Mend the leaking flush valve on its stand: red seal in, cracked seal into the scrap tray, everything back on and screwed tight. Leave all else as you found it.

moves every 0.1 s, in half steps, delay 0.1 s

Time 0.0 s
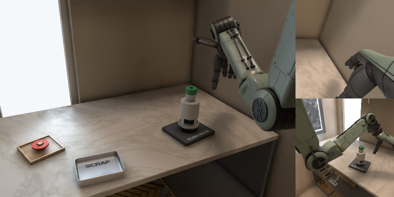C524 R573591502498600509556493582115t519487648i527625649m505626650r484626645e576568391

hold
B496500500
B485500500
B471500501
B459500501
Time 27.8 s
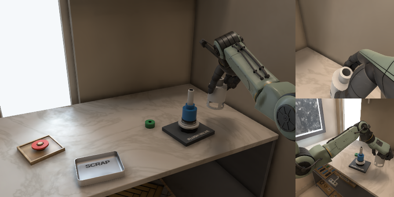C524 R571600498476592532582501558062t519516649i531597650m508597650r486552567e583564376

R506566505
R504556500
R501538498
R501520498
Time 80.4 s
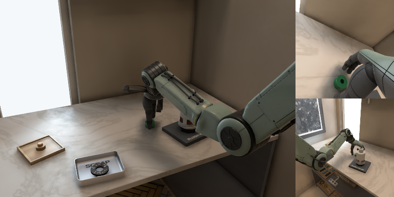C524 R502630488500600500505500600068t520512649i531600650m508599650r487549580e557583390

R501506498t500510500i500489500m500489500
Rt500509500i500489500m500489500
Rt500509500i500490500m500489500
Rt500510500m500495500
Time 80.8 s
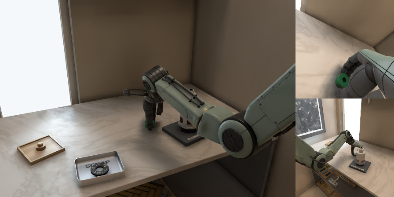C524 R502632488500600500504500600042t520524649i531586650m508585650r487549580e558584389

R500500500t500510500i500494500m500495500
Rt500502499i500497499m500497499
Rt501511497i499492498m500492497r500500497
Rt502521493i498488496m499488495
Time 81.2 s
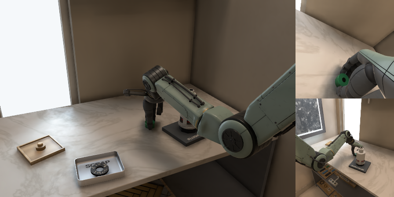C524 R502631488500600500504500600034t519528649i531581650m508581650r487549580e558584389

Rt502525493i498488497m499488496r500500496
R500496500t502525493i498486497m499487496r500500497
R500474500r500500497
R500448500r500500497
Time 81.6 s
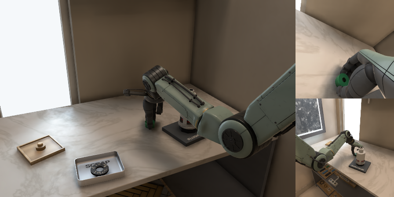C524 R502631488500600500504500600031t520529648i531580650m507579650r487549575e558584389

R505438498500498500500t502525493r500501497
R512440497498490499500
R518448495498476499500r500501497
R520456494500462500500
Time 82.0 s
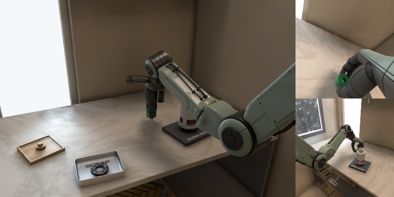C524 R504617487500600500498500600031t520529648i531580650m507579650r487550571e558584390

R526456492500456500500r500501497
R531448490500454500500
R533446490498452499500
R533446490498452499500
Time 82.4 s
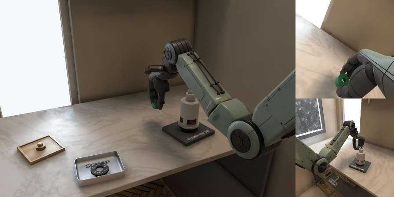C524 R510607485500600501465499594031t520529648i531580650m507579650r487551568e564586390

R533446490498452499500
R533446490498452499500
R533446490497452501500
R533448490497452501500
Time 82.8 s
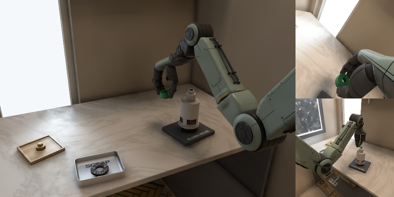C524 R517595483500600501434499575031t519529648i531580650m507579650r487551568e569584395

R530456492498452499500
R529466493498454499500
R530474492497464501500
R535478489497474501500
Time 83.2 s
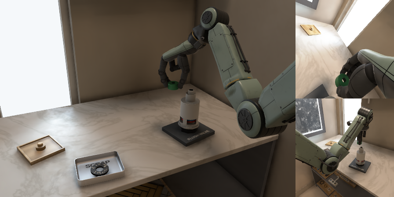C524 R524586481500600502412499547031t519529648i531580650m507579650r487551568e573580403

R546486485
R556492483
R556502483498500499500
R546508485
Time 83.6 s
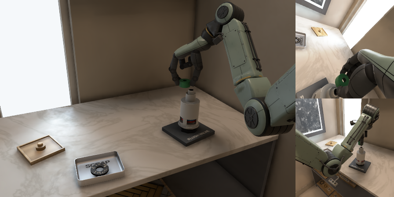C524 R535583477499600501408499540031t519529648i531580650m507579650r487551568e578580405

R526506492
hold
hold
hold
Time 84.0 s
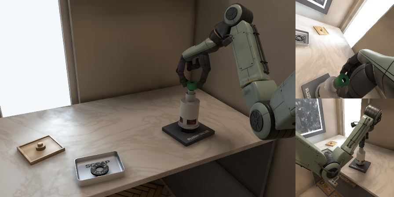C524 R539584476500600501408499539031t519529648i531580650m507579650r487551568e581582403

R497508501498500499500
R497516503
R497520503
R499520502500506500500
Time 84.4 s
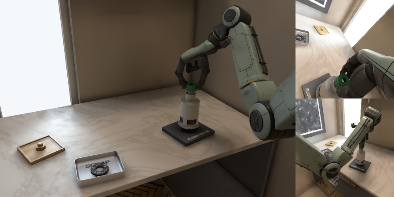C524 R539587476500600500408500539031t519529648i531580650m507579650r487551568e581582403

R500512500500536500500
R500504500500570500500
R498504499501584498500
R497504501501588498500
